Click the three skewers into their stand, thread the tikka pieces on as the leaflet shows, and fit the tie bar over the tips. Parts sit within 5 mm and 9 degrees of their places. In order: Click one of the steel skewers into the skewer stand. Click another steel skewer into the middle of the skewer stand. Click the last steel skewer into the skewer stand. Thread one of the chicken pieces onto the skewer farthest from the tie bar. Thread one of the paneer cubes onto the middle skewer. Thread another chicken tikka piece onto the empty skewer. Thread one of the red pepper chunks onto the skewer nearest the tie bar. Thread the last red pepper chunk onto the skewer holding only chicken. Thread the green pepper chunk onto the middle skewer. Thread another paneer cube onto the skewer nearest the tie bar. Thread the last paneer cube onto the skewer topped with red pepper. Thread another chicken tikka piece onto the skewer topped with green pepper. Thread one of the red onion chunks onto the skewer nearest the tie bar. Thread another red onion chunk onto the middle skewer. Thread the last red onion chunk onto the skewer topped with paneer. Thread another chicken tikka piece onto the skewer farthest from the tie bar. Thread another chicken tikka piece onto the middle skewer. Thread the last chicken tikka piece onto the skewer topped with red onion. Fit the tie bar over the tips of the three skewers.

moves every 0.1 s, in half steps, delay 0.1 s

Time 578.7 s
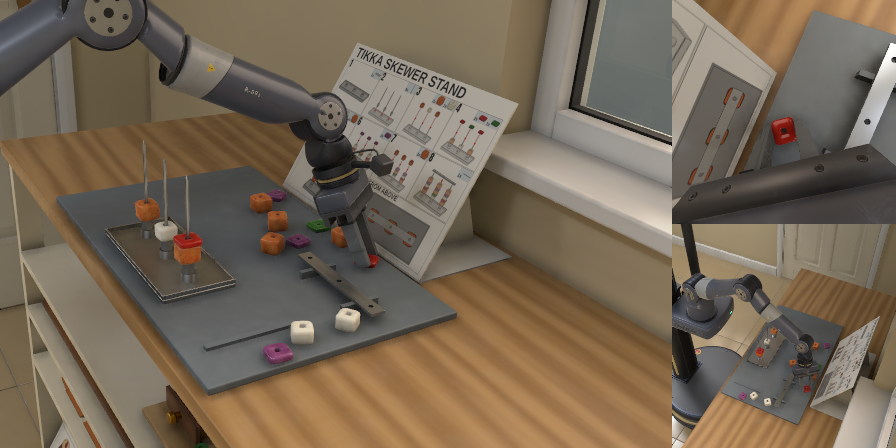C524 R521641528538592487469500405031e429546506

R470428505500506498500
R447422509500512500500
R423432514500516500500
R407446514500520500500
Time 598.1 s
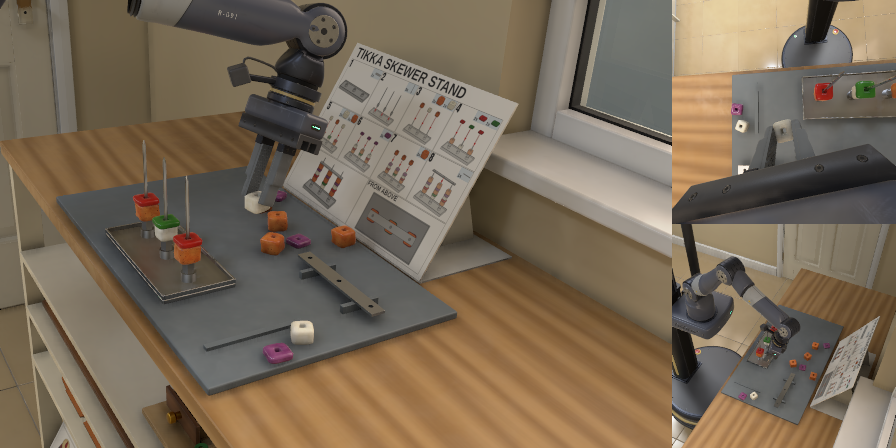C524 R476604501471591472432501573023e415523493

R426452539500528502500
R439460533500522502500
R454472524502516500500
R476486512500510500500
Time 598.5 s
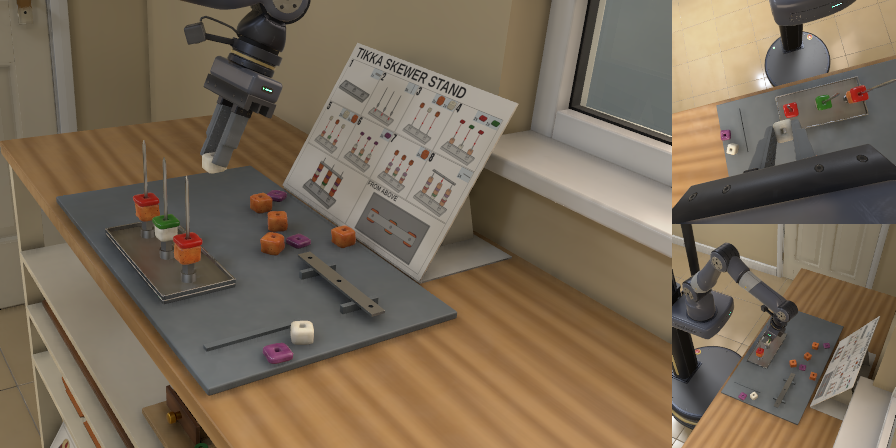C524 R462596508467592477444500583023e406516493

R490494504500504502500
hold
hold
R500498498
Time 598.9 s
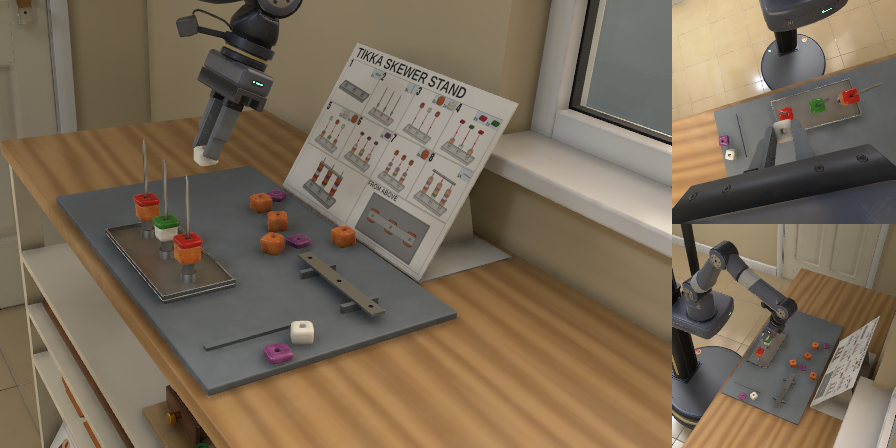C524 R461595509465591478446500584023e406516493

hold
R490500492
R476504482
R470506477
R474510480
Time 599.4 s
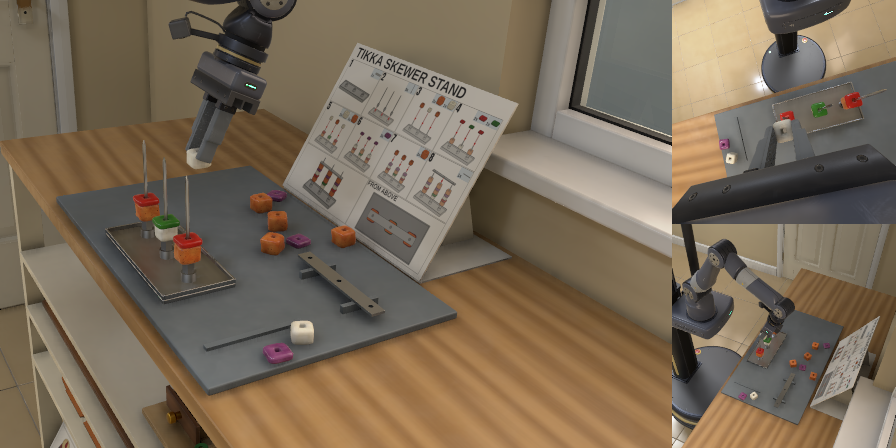C524 R458596506466591478446500584023e403513491

R483512487
R493514495
R498518498
R500526500
